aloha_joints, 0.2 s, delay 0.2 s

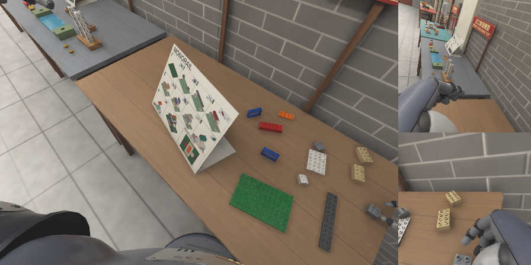R joints -26 32 38 85 93 -50 -9, 377 -526 56, 40 61 -68, 84 -54 1, 24, tips 16 20 124, 16 73 125, 6 44 74, -10 41 66, -21 39 59. L joints 13 79 40 139 67 -94 111, 420 368 560, 73 -39 -56, -52 -85 -8, 96, tips 15 12 123, 21 -106 124, 4 -106 125, -13 -107 122, -28 -104 102. Torso joints 780. Base. Head 13 55. Camera 120 16 680, 55 12 -82, 22 -98 0
[0.229, 1.374, 0.705, 2.432, 1.167, -1.644, 1.931, 1.00, 0.015, 0.012, 0.123, 0.021, -0.106, 0.124, 0.004, -0.106, 0.125, -0.013, -0.107, 0.122, -0.028, -0.104, 0.102, -0.462, 0.563, 0.668, 1.484, 1.629, -0.870, -0.151, 0.25, 0.016, 0.020, 0.124, 0.016, 0.073, 0.125, 0.006, 0.044, 0.074, -0.010, 0.041, 0.066, -0.021, 0.039, 0.059, 0.780, 0.000, 0.000, 0.000, 0.221, 0.966]

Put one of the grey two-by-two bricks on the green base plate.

[0.229, 1.373, 0.705, 2.432, 1.166, -1.645, 1.930, 1.00, 0.015, 0.012, 0.123, 0.021, -0.106, 0.124, 0.004, -0.106, 0.125, -0.013, -0.107, 0.122, -0.028, -0.104, 0.102, -0.378, 0.548, 0.619, 1.352, 1.656, -0.892, -0.286, 0.29, 0.015, 0.017, 0.124, 0.015, 0.076, 0.125, 0.006, 0.043, 0.074, -0.010, 0.040, 0.066, -0.021, 0.039, 0.059, 0.780, 0.000, 0.000, 0.000, 0.221, 0.966]
